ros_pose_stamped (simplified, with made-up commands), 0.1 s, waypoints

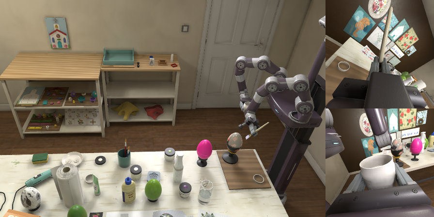R 295 -72 197, 16 99 -3, 99 -16 1, 73. L 393 283 270, 21 98 1, 81 -18 56, 11. Base. Camera 1141 1535 1407, -9 -80 -59, -100 7 5
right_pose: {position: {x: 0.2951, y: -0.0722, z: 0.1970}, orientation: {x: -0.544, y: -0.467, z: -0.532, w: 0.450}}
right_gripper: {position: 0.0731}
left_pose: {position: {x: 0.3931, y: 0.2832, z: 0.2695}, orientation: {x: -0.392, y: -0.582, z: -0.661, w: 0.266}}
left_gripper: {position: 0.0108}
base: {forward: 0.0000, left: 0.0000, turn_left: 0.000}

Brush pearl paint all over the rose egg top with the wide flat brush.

right_pose: {position: {x: 0.2955, y: -0.0725, z: 0.1971}, orientation: {x: -0.543, y: -0.467, z: -0.532, w: 0.451}}
right_gripper: {position: 0.0632}
left_pose: {position: {x: 0.3909, y: 0.2808, z: 0.2467}, orientation: {x: -0.390, y: -0.587, z: -0.651, w: 0.281}}
left_gripper: {position: 0.0000}
base: {forward: 0.0002, left: -0.0002, turn_left: 0.000}
